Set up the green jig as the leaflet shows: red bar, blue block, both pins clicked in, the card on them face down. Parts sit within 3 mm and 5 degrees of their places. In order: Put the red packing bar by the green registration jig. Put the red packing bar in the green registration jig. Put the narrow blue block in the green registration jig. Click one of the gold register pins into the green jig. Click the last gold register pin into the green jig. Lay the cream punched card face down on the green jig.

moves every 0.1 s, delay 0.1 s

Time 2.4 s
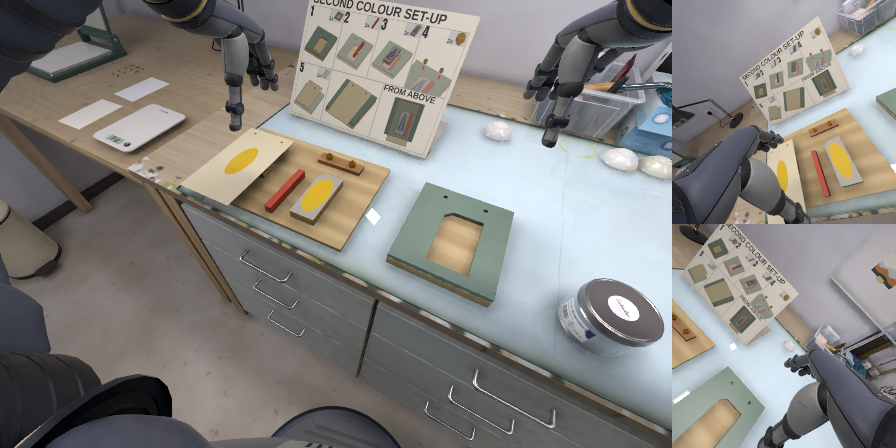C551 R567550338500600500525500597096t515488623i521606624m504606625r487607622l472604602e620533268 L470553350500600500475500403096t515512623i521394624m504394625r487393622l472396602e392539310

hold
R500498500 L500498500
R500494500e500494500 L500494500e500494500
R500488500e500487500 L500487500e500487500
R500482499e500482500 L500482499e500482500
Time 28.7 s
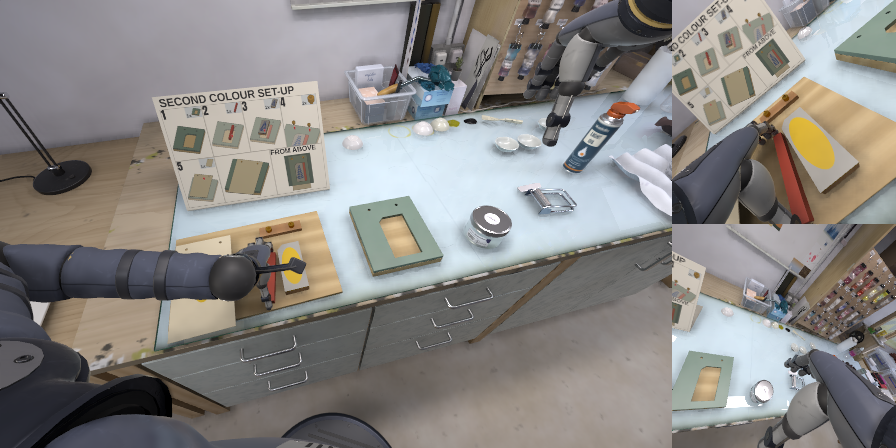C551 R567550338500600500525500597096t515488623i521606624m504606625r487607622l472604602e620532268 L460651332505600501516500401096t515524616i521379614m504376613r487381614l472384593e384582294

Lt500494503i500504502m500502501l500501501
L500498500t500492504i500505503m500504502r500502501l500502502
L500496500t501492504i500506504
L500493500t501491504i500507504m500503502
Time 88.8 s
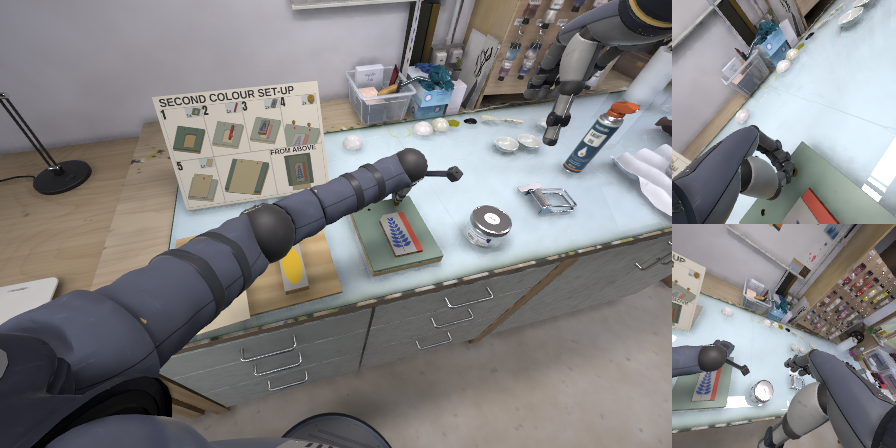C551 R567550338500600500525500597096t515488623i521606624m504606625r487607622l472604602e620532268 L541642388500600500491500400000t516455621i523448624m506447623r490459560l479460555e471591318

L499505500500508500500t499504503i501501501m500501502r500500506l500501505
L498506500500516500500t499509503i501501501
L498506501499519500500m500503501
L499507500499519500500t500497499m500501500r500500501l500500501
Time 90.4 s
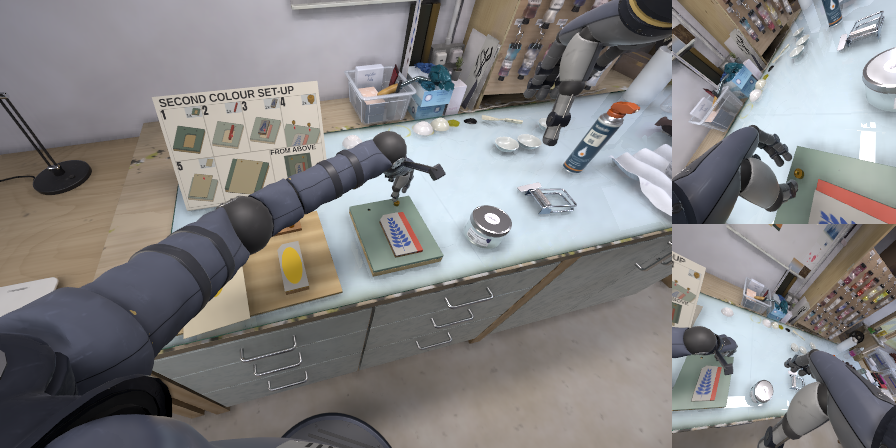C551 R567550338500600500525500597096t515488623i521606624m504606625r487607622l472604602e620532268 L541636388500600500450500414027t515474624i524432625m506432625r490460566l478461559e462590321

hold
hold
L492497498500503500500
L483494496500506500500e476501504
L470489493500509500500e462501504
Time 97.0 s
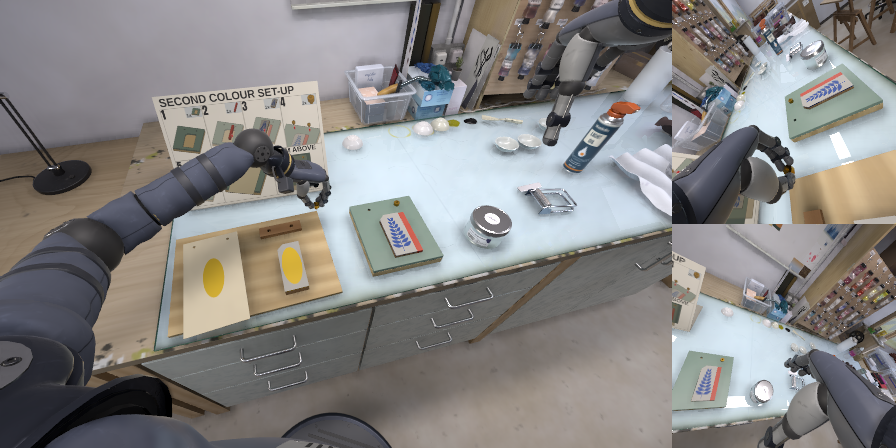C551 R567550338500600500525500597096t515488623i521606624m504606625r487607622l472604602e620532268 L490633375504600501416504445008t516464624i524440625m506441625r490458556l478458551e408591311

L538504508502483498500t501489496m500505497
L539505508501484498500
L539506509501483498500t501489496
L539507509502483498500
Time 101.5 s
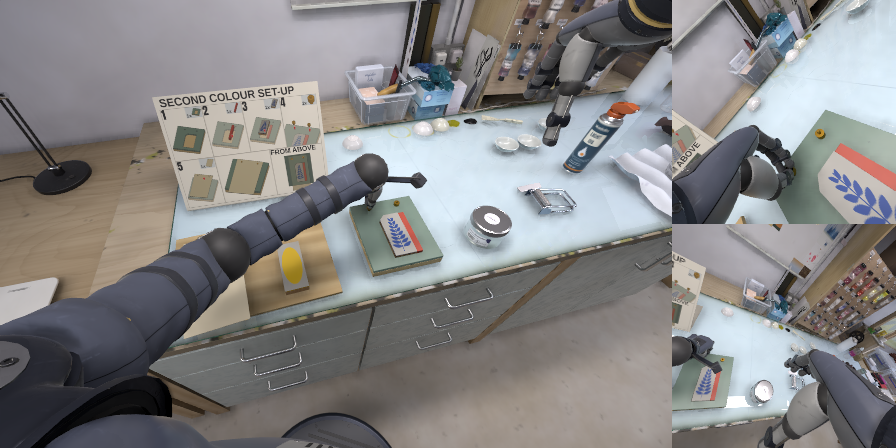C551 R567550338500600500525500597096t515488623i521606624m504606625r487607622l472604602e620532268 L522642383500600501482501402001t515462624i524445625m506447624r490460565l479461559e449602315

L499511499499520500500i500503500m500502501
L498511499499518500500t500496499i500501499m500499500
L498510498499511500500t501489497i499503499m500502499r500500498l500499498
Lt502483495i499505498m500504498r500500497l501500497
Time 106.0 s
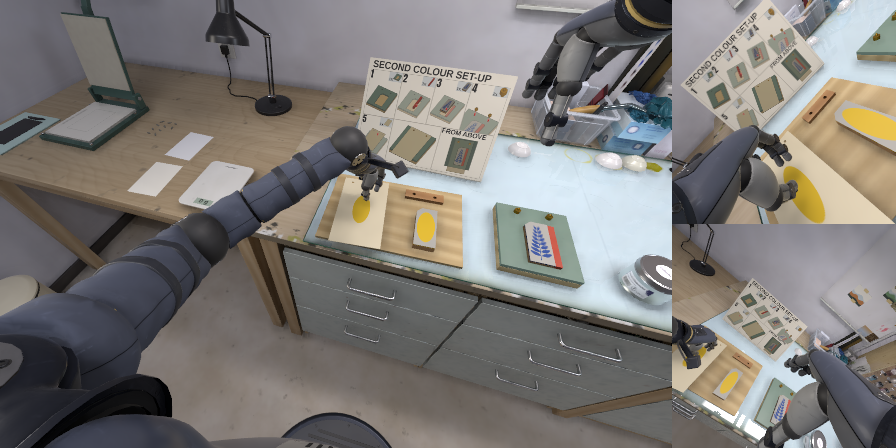C551 R567550338500600500525500597096t515488623i521606624m504606625r487607622l472604602e619532269 L521630383500600500450500414026t515474624i523432625m506432625r490460566l479461560e442597317

R503501501 L503501501 B490499518
B496499505
R503501501 L504501501 B500499492
B501499479
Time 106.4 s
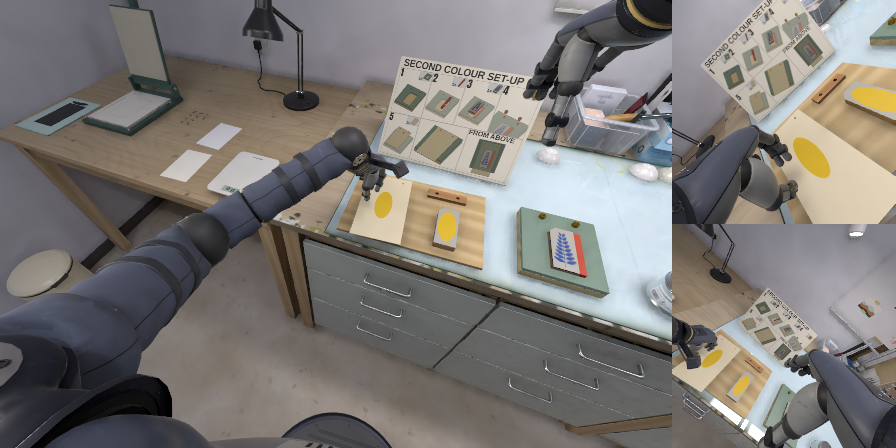C551 R567550338500600500525500597096t515488623i521606624m504606625r487607622l472604602e621532267 L522631383500600500449500414026t515474624i523432625m506432625r490460566l479461560e444597319

L501500500 B500499467
R502499498 L501499499 B500499456
R502499497 B500499446
L502499499 B500499438
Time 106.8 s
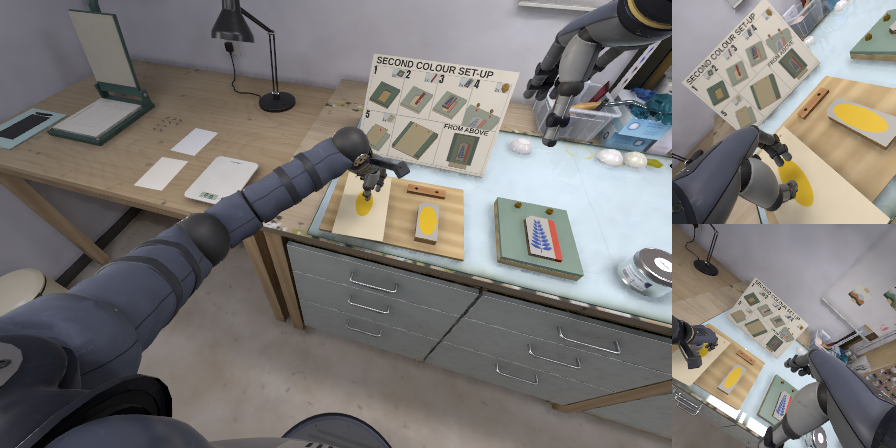C551 R567550338500600500526500597096t515488623i521606624m504606625r487607622l472604602e622533264 L522631383500600500449500414026t515474624i523432625m506432625r490460566l479461560e446597320

B500499432
R501500500 L501500499500501500500 B500499428
L500500499 B500499425
B500499425
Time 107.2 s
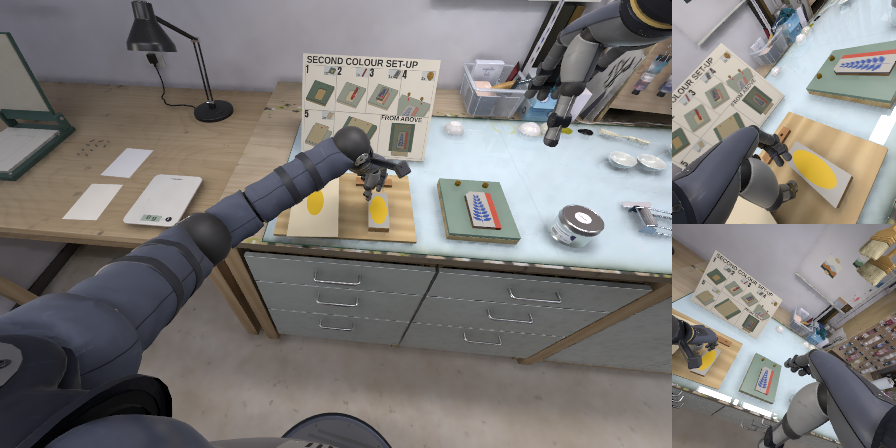C551 R567550338500600500525500597096t515488623i521606624m504606625r487607622l472604602e620533267 L523631383500600500449500414026t515474624i523432625m506432625r490460566l479461560e444597318

B500499428
B499499433
B499499439
B499499446
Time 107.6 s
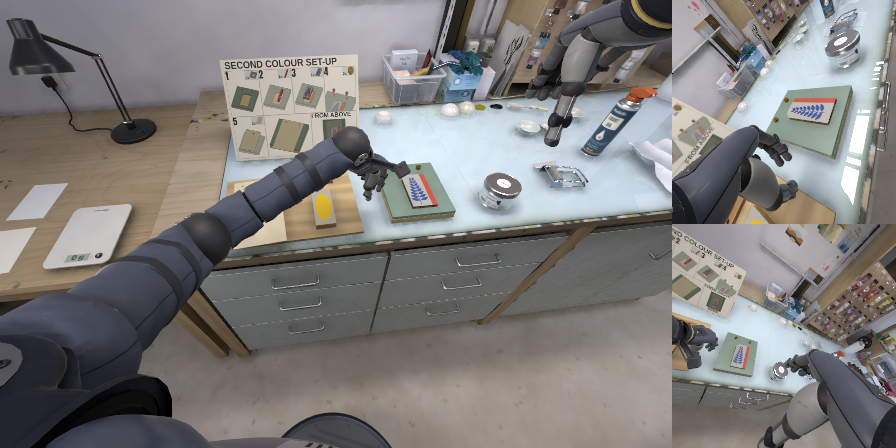C551 R567550338500600500525500597096t515488623i521606624m504606625r487607622l472604602e620533267 L522631383500600500449500414026t515474624i523432625m506432625r490460566l479461560e443597319

B500499456
R498500500 L498500500 B500499468
B499499481
B499499492
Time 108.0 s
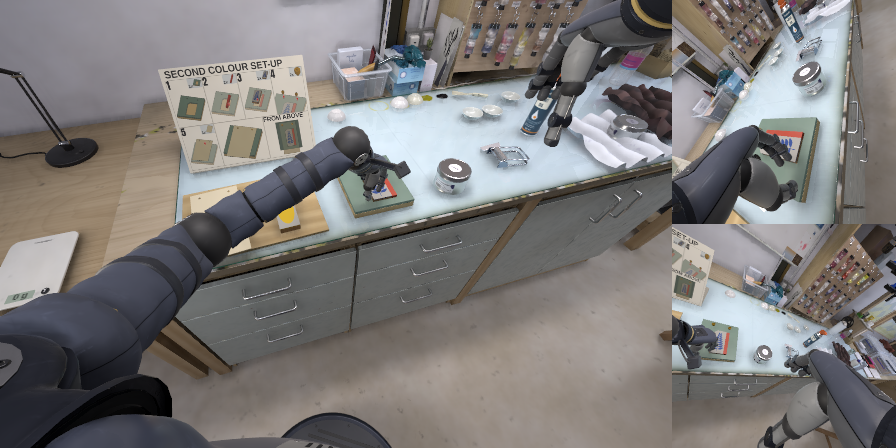C551 R567550338500600500525500597096t515488623i521606624m504606625r487607622l472604602e620533267 L522631383500600500449500414026t515474624i523432625m506432625r490460566l479461560e443597319

R496499500 L497500500500499500500
hold
R500500501
hold
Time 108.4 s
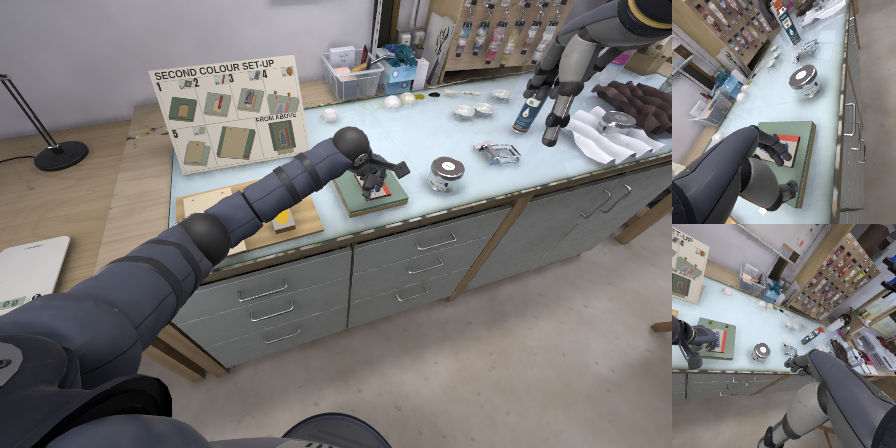C551 R567550338500600500525500597096t515488623i521606624m504606625r487607622l472604602e620532268 L522631383500600500449500414026t515474624i523432625m506432625r490460566l479461560e444597318

hold
R500500499 L500499500
hold
hold
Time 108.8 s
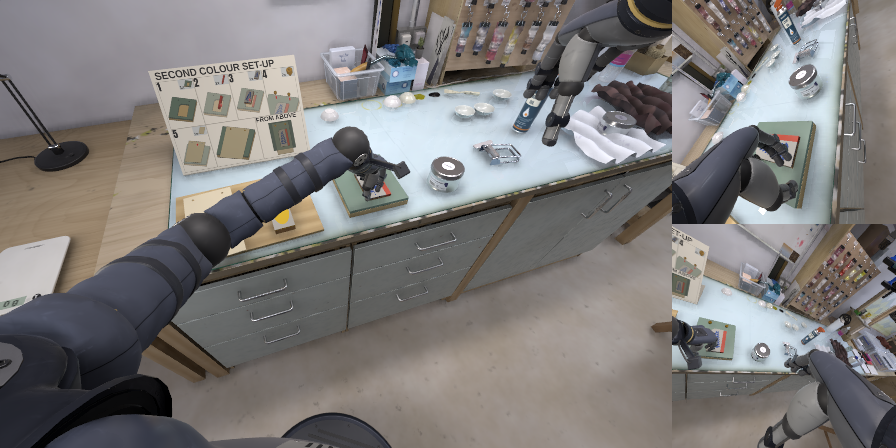C551 R567550338500600500525500597096t515488623i521606624m504606625r487607622l472604602e620533268 L522631383500600500449500414026t515474624i523432625m506432625r490460566l479461560e443597318

hold
L493499497502498499500t500497500i500504500m500504500 B500500500
L484498494504496498500t500496500i500505500m500505500
L471497489506493497500t500496500
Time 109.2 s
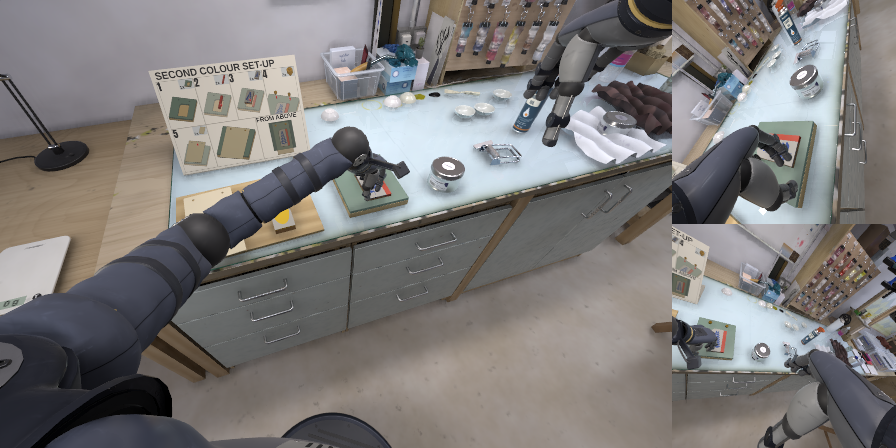C551 R567550338500600500525500597096t515488623i521606624m504606625r487607622l472604602e620533267 L520630382501600502451502413023t515473624i523434625m506434625r490460566l479461560e439599317

L460497484508490496500t500499500i500501500m500501500
L455497482510488496500t501494499i500503499m500503499r500500499l500500499
L454497481510487496500t500499500i500501500m500501500r499500500l501500500
L455498479511487496500t501493498i500504499m500504499r500500499l500500499
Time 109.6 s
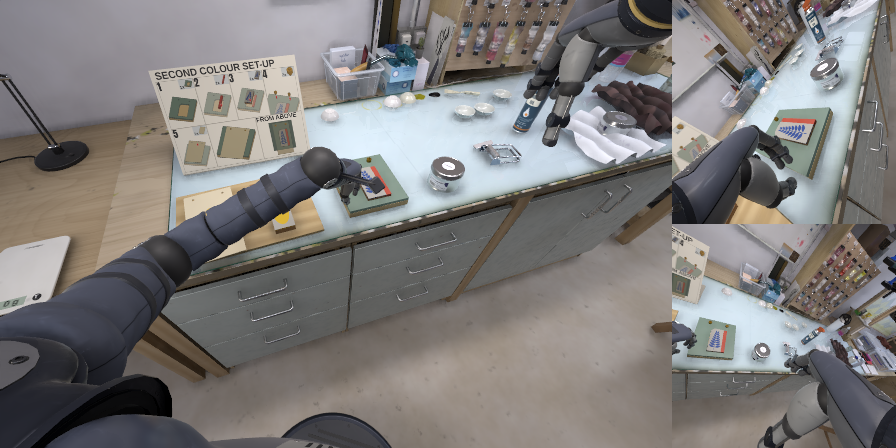C551 R567550338500600500525500597096t515488623i521606624m504606625r487607622l472604602e620533268 L505629377505599514464515408017t515469624i523437625m506437625r490460566l479461560e425604310

L456498478511487497500t499500500i500499500m500501500r500500501l501500500
L457499478511488498500t499502501m500499501l500500501
L457501477511488498500i500498501l500500501e464501468
L457502475511487499500t500502501e466498467
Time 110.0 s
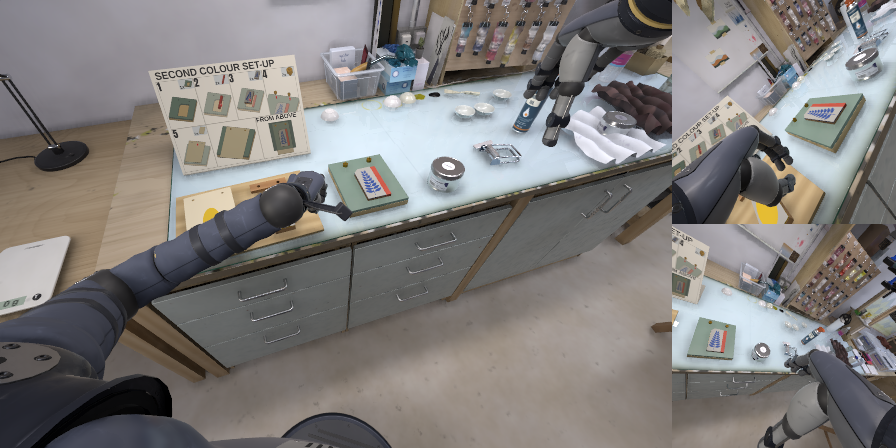C551 R567550338500600500525500597096t515488623i521606624m504606625r487607622l472604602e620533268 L483628367505594534485534407014t515468624i523438625m506439625r490460566l479461560e402608292

L458503474512487500500m500499500e470498466
L460504473512487500500e473497466
L461505472511487500500
L461506471512487501500
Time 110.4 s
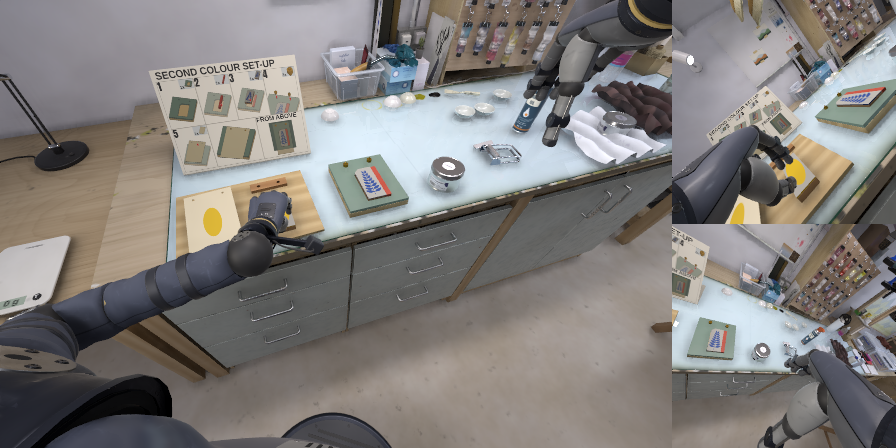C551 R567550338500600500525500597096t515488623i521606624m504606625r487607622l472604602e620533268 L465628356498586550504551414016t515469625i523438626m506438625r490460566l479461560e390606277

L461507470512486502500
L462508470511486503500e485493473
L463508470511487503500
L465509471511488504500
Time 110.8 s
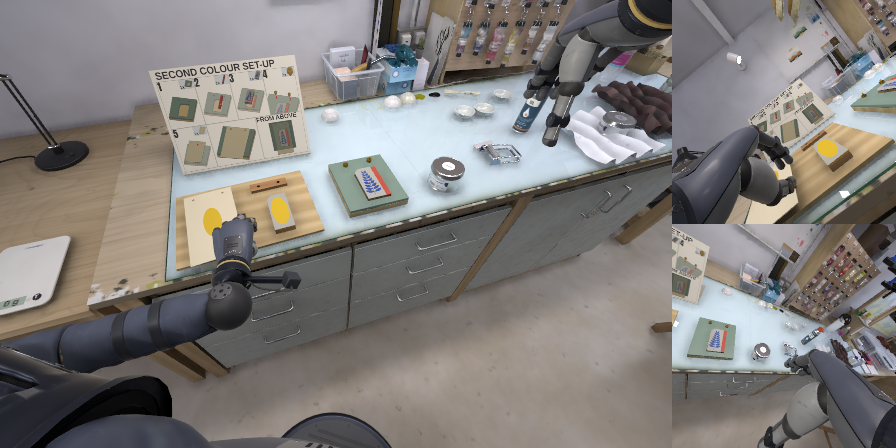C551 R567550338500600500525500597096t515488623i521606624m504606625r487607622l472604602e620533268 L447631343485576563518565426016t515469625i523438626m506438625r490460566l479461560e382602264

L468510474510488504500
L476510482507491503500
L485509490504494502500
L492507497
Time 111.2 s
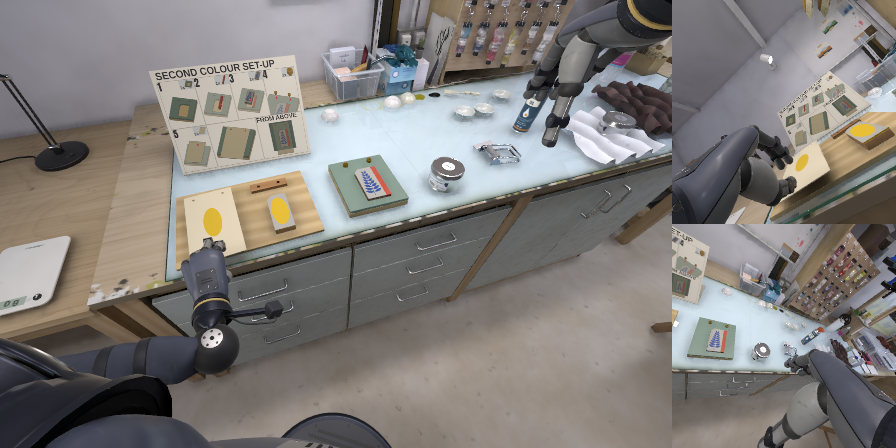C551 R567550338500600500525500597096t515488623i521606624m504606625r487607622l472604602e620533268 L435634333473566570525575438016t515469625i523438626m506438625r490460566l479461560e380601257

L498504501
L500502501
L500501500
hold
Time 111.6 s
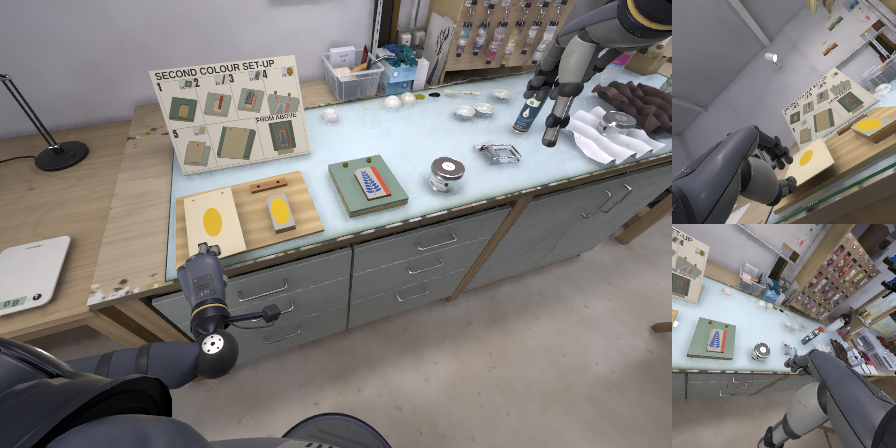C551 R567550338500600500525500597096t515488623i521606624m504606625r487607622l472604602e620533268 L434636333471566570525575439016t515469625i523438626m506438625r490460566l479461560e381602257

hold
L499504502501500501500
L498509504503500501500
L497514507505500502500
L496517510506500502500
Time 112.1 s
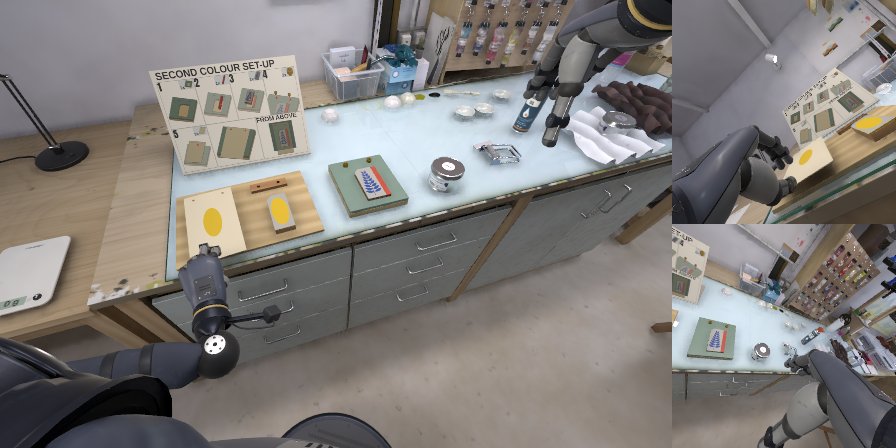C551 R567550338500600500525500597096t515488623i521606624m504606625r487607622l472604602e620533268 L433638334470563572524578442016t515469625i523438626m506438625r490460566l479461560e382604256

L495518511507500502500e508510503
L495516511506500502500e507509504
L496510510503500502500e505505504
L496505510501500501500
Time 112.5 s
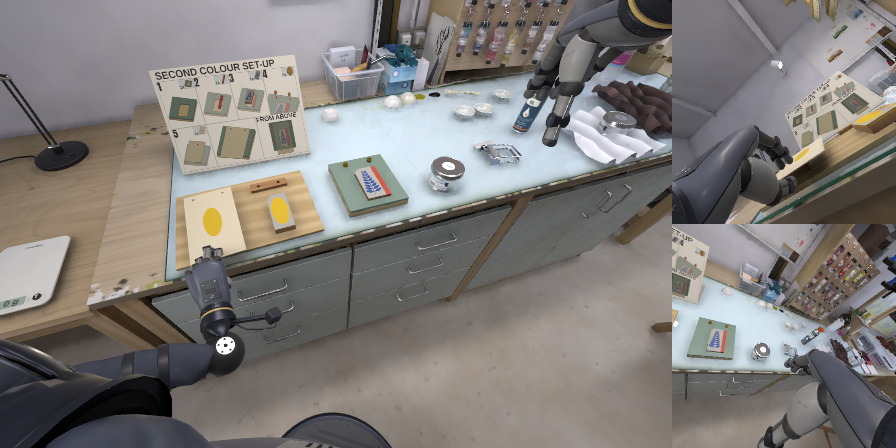C551 R567550338500600500525500597096t515488623i521606624m504606625r487607622l472604602e620532268 L431645340468555577522583449016t515469625i523438626m506438625r490460566l479461560e385607258

L496501510501500500500
L496500509
L497500507
L498500505
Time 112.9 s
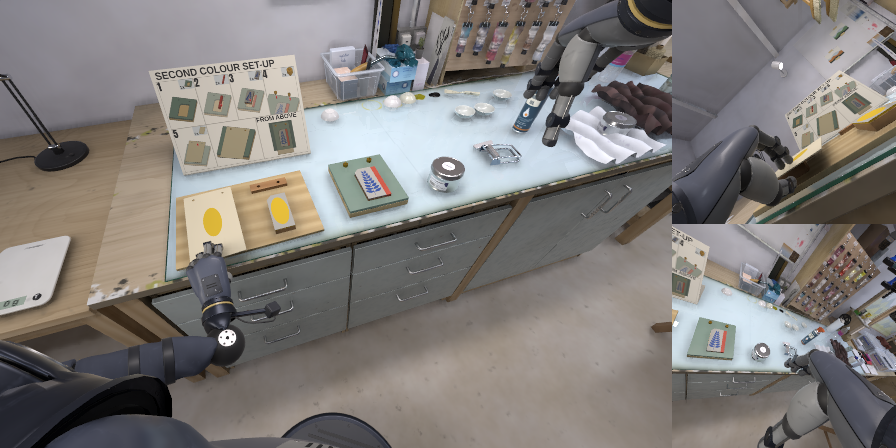C551 R567550338500600500525500597096t515488623i521606624m504606625r487607622l472604602e620533268 L429646344468554577521584450016t515469625i523438626m506438625r490460566l479461560e385607259

hold
hold
hold
Lt500494500i500506500m500505500
hold
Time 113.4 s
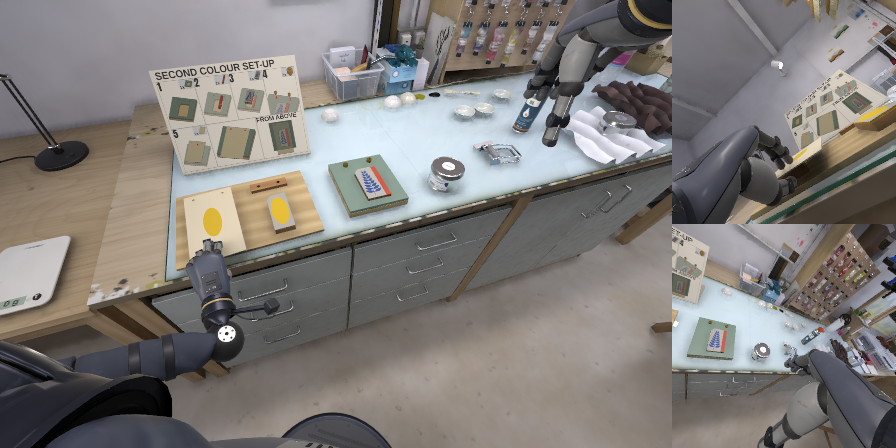C551 R567550338500600500525500597096t515488623i521606624m504606625r487607622l472604602e620533268 L429646345468554577521584450014t515468625i524439626m506439626r490460566l479461560e385607259

Lt500494500i500506500m500506500
Lt500495500i500506500m500506500
Lt500499499i500502499m500501499
Lt501492497i499504498m500503498r500500499l500500499
